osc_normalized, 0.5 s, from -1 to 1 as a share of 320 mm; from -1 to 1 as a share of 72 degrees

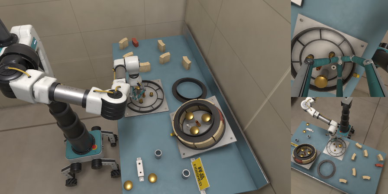R 492 0 99, 0 0 -100, -99 16 0, 8, tips 0 -9 199, 9 6 199, -10 6 199. Base. Camera 448 -791 1086, 8 62 -78, 98 -18 -4

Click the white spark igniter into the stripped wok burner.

[0.008, 0.138, -0.054, -0.004, 0.004, 0.005, 0.90, 0.000, 0.000, 0.000, 0.000, 0.000, 0.000, 0.000, 0.000, 0.000, 0.000, 0.000, 0.000]
